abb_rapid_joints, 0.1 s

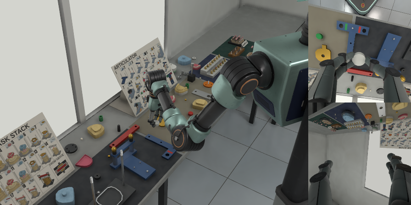R joints -30 9 138 0 -32 -89, 473 -242 1135, 97 4 -24, -7 99 -12, 126, tips 0 -75 146, 12 74 147, -12 74 147. L joints 11 22 99 23 -109 -47, 462 354 974, 1 0 -100, -63 77 0, 23, tips 0 20 145, 12 -20 146, -12 -19 147. Torso joints 867. Base. Camera -702 873 2019, 74 -32 -59, -40 -92 0
T_ROB_R: MoveAbsJ [-29.9,8.6,137.6,-0.4,-31.7,-89.1], vmax, fine, tool0;
T_ROB_R: g_MoveTo 126.1;
T_ROB_R: Set_thumb [0.0,-74.9,145.6];
T_ROB_R: Set_index [11.5,73.6,146.7];
T_ROB_R: Set_middle [-11.5,73.6,146.7];
T_ROB_L: MoveAbsJ [10.6,22.4,99.5,23.2,-109.0,-46.9], vmax, fine, tool0;
T_ROB_L: g_MoveTo 22.6;
T_ROB_L: Set_thumb [0.0,20.2,145.0];
T_ROB_L: Set_index [11.5,-20.0,146.3];
T_ROB_L: Set_middle [-11.5,-18.9,146.6];
Set_torso [867.3];
Set_base [0.0,0.0,0.0];

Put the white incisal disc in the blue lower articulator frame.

T_ROB_R: MoveAbsJ [-29.8,8.8,137.5,-0.4,-31.7,-88.9], vmax, fine, tool0;
T_ROB_L: MoveAbsJ [10.7,22.2,99.4,23.0,-109.1,-47.0], vmax, fine, tool0;
T_ROB_L: g_MoveTo 7.7;
T_ROB_L: Set_thumb [0.0,4.4,139.0];
T_ROB_L: Set_index [11.5,-8.6,142.8];
T_ROB_L: Set_middle [-11.5,-6.7,142.1];
Set_base [-11.3,11.3,0.0];
